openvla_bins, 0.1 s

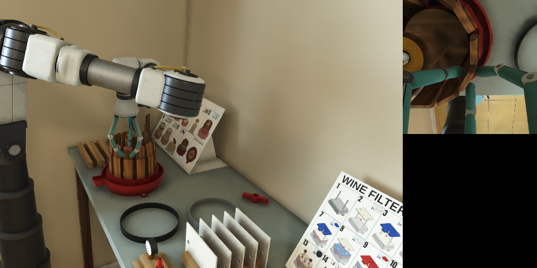R -255 66 1187, -5 91 40, -4 40 -92, 20, tips 0 -18 200, 14 8 199, -13 9 199. Base. Camera 674, 6 -93 -37

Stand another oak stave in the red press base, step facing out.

129 116 124 128 128 128 30 128 128 128 128 128 128 128 128 128 128 128 128
